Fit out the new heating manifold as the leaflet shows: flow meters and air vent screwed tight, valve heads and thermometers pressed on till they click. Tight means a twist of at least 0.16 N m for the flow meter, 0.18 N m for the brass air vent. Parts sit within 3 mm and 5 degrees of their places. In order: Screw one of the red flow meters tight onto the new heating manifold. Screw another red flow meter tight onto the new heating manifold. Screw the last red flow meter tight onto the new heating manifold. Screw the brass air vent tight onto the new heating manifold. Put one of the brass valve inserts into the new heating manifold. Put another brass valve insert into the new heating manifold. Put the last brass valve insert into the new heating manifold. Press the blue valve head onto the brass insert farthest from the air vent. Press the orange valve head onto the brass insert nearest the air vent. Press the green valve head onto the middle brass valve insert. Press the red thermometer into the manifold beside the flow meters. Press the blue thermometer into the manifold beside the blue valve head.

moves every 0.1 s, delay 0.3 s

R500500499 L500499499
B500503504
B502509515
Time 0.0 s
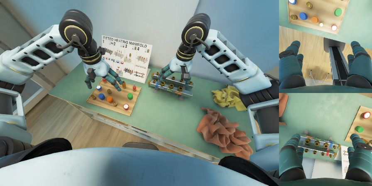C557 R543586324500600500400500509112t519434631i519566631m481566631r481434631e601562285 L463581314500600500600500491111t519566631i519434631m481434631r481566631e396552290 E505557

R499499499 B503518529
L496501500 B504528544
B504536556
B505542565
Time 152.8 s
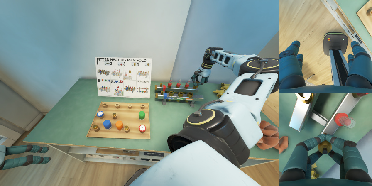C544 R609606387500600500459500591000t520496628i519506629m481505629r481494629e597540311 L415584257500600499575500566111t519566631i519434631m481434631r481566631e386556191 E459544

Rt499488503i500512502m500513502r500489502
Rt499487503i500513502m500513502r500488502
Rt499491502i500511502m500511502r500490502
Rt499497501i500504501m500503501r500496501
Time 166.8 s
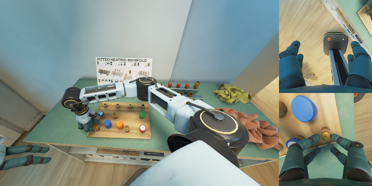C544 R435623313500600500467500406024t518480631i519520631m481520631r481480630e511568329 L416584257500600500575500566111t519566631i519434631m481434631r481566631e387556192 E459544

Rt500511495i500482492m500484493r500516493
Rt500518491i500472486m500475487r500525487
Rt500517492i500474487m500479489r500521489
R502493499t500516494m500487494r500513494
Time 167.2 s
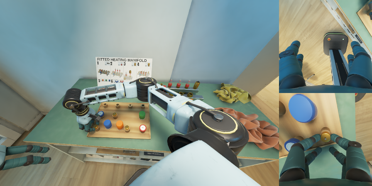C544 R435624314500600500467500406020t518482632i519518632m481516631r481483631e510569329 L416584257500600500575500566111t519566631i519434631m481434631r481566631e387556192 E459544

R502487500i500475489m500489495r500511495
R502479500t500515495
R504473501i500476489r500510495
R513464505t500514495i500477490m500491496r500509496
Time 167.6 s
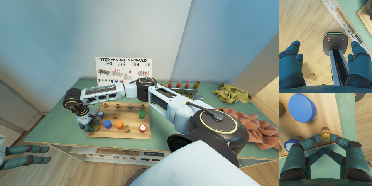C544 R435624313500600500467500406017t518484630i519517631m481505626r481494626e511569329 L416584257500600500575500566111t519566631i519434631m481434631r481566631e387556192 E459544

R526457510t500513495i500479491m500492496r500508497
R539457516500499500500t500512496i500480492m500494497r500506497
R550461522t500511496i500482493m500495498r500505498
R557467527500498499500t500510496m500496498r500504498
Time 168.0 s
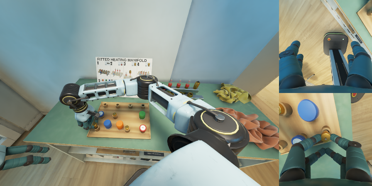C544 R437616314500600500467500406017t518484631i519517631m481505627r481494627e512565330 L416584257500600500575500566111t519566631i519434631m481434631r481566631e387556192 E459544

R560472530i500483493
R561476533500498499500t500509497i500484494m500497499r500503499
R562480535
R562483536500498499500
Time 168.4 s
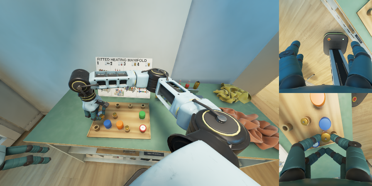C544 R450604320499600500468500405017t518484631i519517631m481506627r481494627e524561336 L416584257500600500575500566111t519566631i519434631m481434631r481566631e387556192 E459544

R561484537
R560486539499498498500
R560487541i500485494
R559488542500498499500t500509497m500497498r500502498
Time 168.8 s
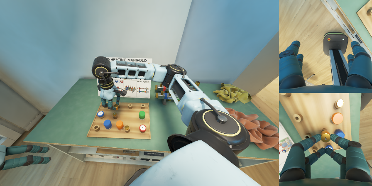C544 R468597331499600501470500405017t518484631i519517631m481506628r481493628e543558339 L416584257500600500575500566111t519566631i519434631m481434631r481566631e387556192 E459544

R559489543r500502499
R558490544501498499500
R557491546500498499500
R555492547i500483494m500496499r500504499
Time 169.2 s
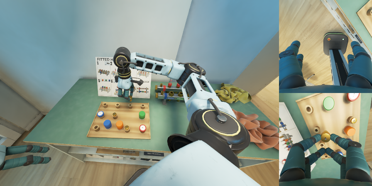C544 R487593344499600500472499404017t518484631i519517631m481506628r481493628e561556337 L416584257500600500575500566111t519566631i519434631m481434631r481566631e387556192 E459544

R554493548500498499500
R553494549
R553494550501498499500
R551494551i500485494m500497498r500503498
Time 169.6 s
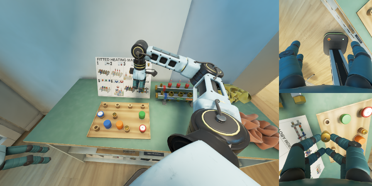C544 R504590358499600500474499403017t518484631i519517631m481506627r481493628e574554332 L416584257500600500575500566111t519566631i519434631m481434631r481566631e387556192 E459544

R550495552t500508497i500486494m500498498r500502498
R549496553501499499500i500486495m500499499r500501499
R547496554501498499500e490496507
R543497553t500509497i500484494m500497499r500503499
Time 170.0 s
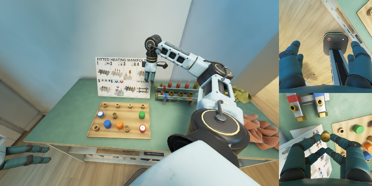C544 R518588372499600499475499403017t518484631i519517631m481506628r481493628e579553329 L415584257500600500575500566111t519566631i519434631m481434631r481566631e387556192 E459544

R538497549t500510496i500483493m500495498r500505498
R530498538
R521498527
R512499515
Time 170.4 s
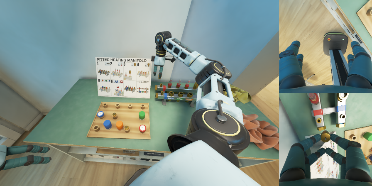C544 R533587389499600499477499403018t518483631i519517631m481507627r481493627e577553331 L415584257500600500575500566111t519566631i519434631m481434631r481566631e386556192 E459544

Rt500511497i500482493m500495498r500505498
Ri500481492
R500499500501499500500m500494497r500506497
Ri500482493m500495498r500505498
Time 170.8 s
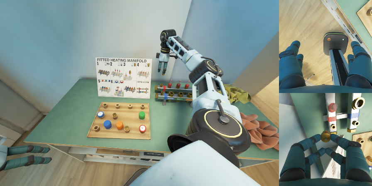C544 R543587402500600499478499403017t518484631i519517631m481506627r481493627e571552333 L415585257500600500575500566111t519566631i519434631m481434631r481566631e387557191 E459544

Rt500509496i500484493m500497498r500504498
Rt500508497i500485494m500498499r500502499
Ri500486494m500499499r500501499
hold
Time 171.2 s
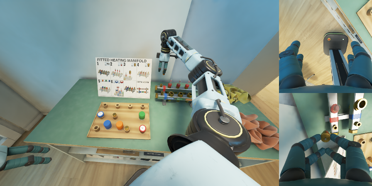C544 R543587403500600500478500402017t518484631i519517631m481506627r481493627e570552334 L415585257500600499575500566111t519566631i519434631m481434631r481566631e387557191 E459544

R499498498t500509497i500484494m500497499r500503499
R499498497t500510496i500483493m500496498r500504498
Rt500511496i500482493m500495498r500505498
hold
Rr500505498
hold
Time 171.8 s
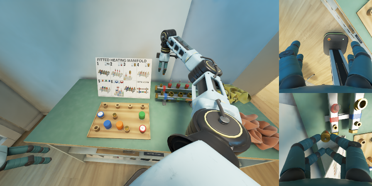C544 R543587403500600500478500402017t518483631i519517631m481506627r481493627e570552334 L416585257500600499575500566111t519566631i519434631m481434631r481566631e386557191 E459544

hold
B496501500
B486506500
B471512500
B458517500
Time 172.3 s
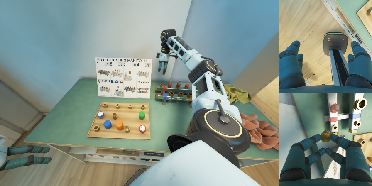C544 R543587403500600500478500402017t518484631i519517631m481506627r481493627e571552334 L416585257500600499575500566111t519566631i519434631m481434631r481566631e387557191 E459544

B450520500
B449521500
B453519500
B463515500
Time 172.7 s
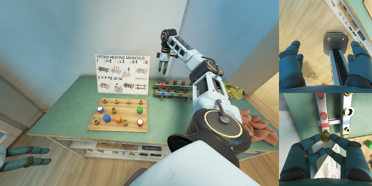C544 R543587402500600500478500402017t518484631i519517631m481506627r481493627e571552335 L416585256500600499575500566111t519566631i519434631m481434631r481566631e386556193 E459544

B477509500
hold
hold
hold
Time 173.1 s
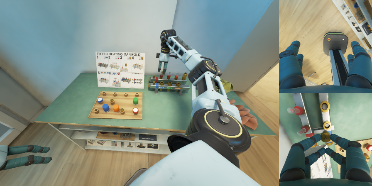C543 R543587403500600500478500402017t518484631i519517631m481506627r481493627e570552335 L415585257500600500575500566111t519566631i519434631m481434631r481566631e386557193 E459544

hold
hold
hold
hold
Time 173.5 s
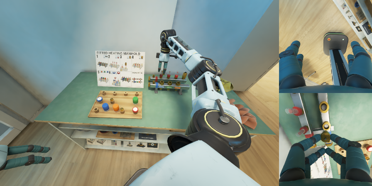C544 R543588403500600500478500402017t518484631i519517631m481506627r481493627e571552333 L415585257500600499575500566111t519566631i519434631m481434631r481566631e387557191 E459544

hold
hold
hold
hold
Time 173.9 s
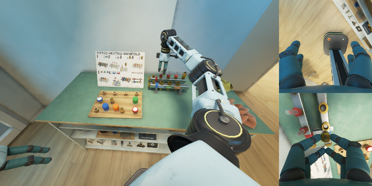C544 R543587403500600500478500402017t518484631i519517631m481506627r481493627e571552334 L415585257500600500575500566111t519566631i519434631m481434631r481566631e386557192 E459544

R500506498
R499515498
R498528497
R499537497
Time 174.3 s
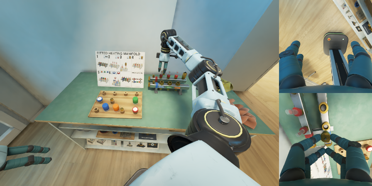C544 R543587403500600500478500402017t518484631i519517631m481506627r481493627e571552334 L416585257500600500575500566111t519566631i519434631m481434631r481566631e386557192 E459544

R499536497
R500528497500500500500
R500516497
R500507498
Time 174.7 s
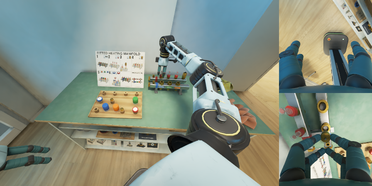C544 R543596402500600500478500402017t518484631i519517631m481506627r481493627e572554333 L416585257500600499575500566111t519566631i519434631m481434631r481566631e387557191 E459544

hold
hold
hold
hold
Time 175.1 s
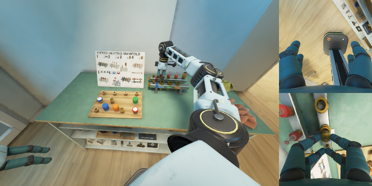C544 R543602402500600500479500402017t518484631i519517631m481506627r481493627e573556332 L415585257500600499575500566111t519566631i519434631m481434631r481566631e386557191 E459544

R500500498
R500501499t500510497
R500503499
R500504499
R500505498
R500505498t500510497i500484494m500496499r500504499
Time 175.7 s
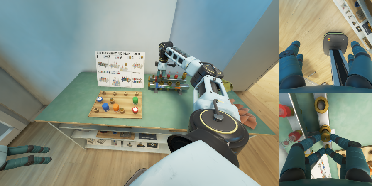C544 R543603402500600500479500402017t518484631i519517631m481506627r481493627e574556332 L415585257500600499575500566111t519566631i519434631m481434631r481566631e387557191 E459544

R500505498
R500505499
R500506499t500509497i500485494m500498499r500502499
R500506498t500508497i500486495m500499499r500501499
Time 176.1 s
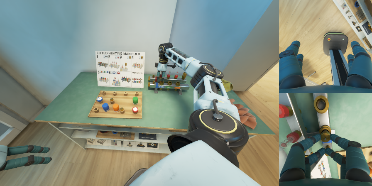C544 R543605402500600500479500402017t518483631i519517631m481506628r481493627e574557332 L416585257500600499575500566111t519566631i519434631m481434631r481566631e387557191 E459544

R500506498i500487495m500500499
R500505498t500507498r500500499
R500505499
R500505499t500509497i500485494m500497499r500503499
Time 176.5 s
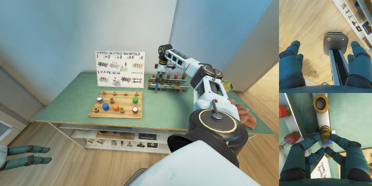C544 R543607402500600500479500402018t518483631i519517631m481507628r481493628e574557332 L415585257500600499575500566111t519566631i519434631m481434631r481566631e387557191 E459544

Rt500510497i500484494m500496499r500504499
Rt500510496m500496498
hold
hold
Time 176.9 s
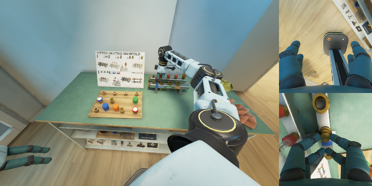C544 R543609402500600500479500402018t518483631i519517631m481507627r481493627e574558332 L415585257500600499575500566111t519566631i519434631m481434631r481566631e387557191 E459544

Rt500505498i500492497m500498499r500502499
Rt500500501i500499500m500500501r500500499
Rt500498500i500502500m500502500r500498500
Rt500496500i500504500m500504500r500496500
Rt500492500i500508500m500511502r500489502
Ri500508500m500513503r500487503
R500499498t500496500i500504500m500512503r500488503
Rm500509502r500492502
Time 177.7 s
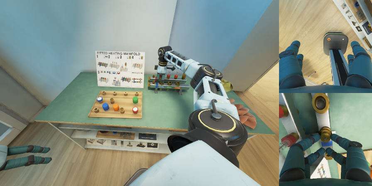C544 R543609402500600500479500402023t518480631i519519631m481509628r481491628e574558332 L415585257500600499575500566111t519566631i519434631m481434631r481566631e387557192 E459544

Rt500501500r500495501
hold
Rm500502500
hold
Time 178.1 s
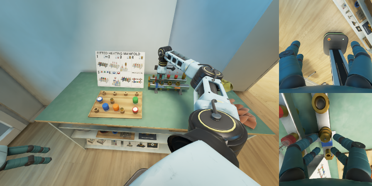C544 R543609402500600500479500402034t518475631i519525631m481521631r481479630e574558332 L416585257500600499575500566111t519566631i519434631m481434631r481566631e387557192 E459544

Rr500499500
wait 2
R500490499
R497482497500499500500t500498500i500501500m500502500r500498500
R481476490500495500500
R463476482500489500500
R445481474500477500500i500501500
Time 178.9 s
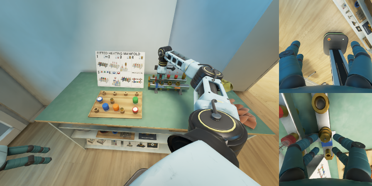C544 R543609402500600500479500402033t518476631i519525631m481524631r481476631e574558332 L415585257500600499575500566111t519566631i519434631m481434631r481566631e387557191 E459544

R435488469500465500500
R429494467500451500500
R427498465499440500500
R426501465499433501500
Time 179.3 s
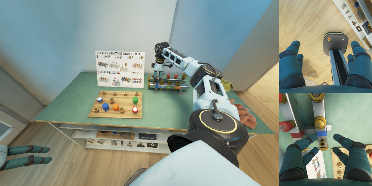C544 R534602398500600500489500401036t518474631i519526631m481526631r481474631e573557333 L415585257500600499575500566111t519566631i519434631m481434631r481566631e386557192 E459544

R427504465499430501500
R427506465499429501500
R427507465500429501500
R427509465500429501500e454504507
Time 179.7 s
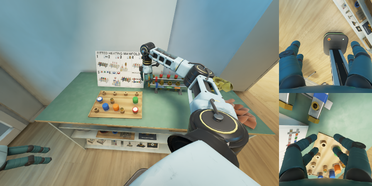C544 R511601388501600500546500411036t518474631i519526631m481526631r481474631e566558335 L416585257500600499575500566111t519566631i519434631m481434631r481566631e387557192 E459544

R428510465500429501500e451501505
R429513465500429501500e449502502
R430516466500430501500
R435519469500436501500
